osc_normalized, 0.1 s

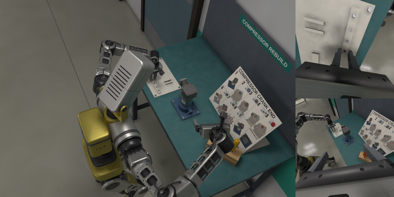R 394 -228 1252, 28 76 -59, 94 -34 0, 110. L 434 400 836, 0 0 -100, -100 -1 0, 21. Base. Camera -154 -715 2343, 26 52 -81, 91 -41 3

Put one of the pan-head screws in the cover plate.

[0.000, 0.000, 0.000, 0.000, 0.000, 0.000, -1.00, -0.001, 0.001, -0.008, 0.000, 0.000, 0.000, 0.62, 0.000, 0.000, 0.000]
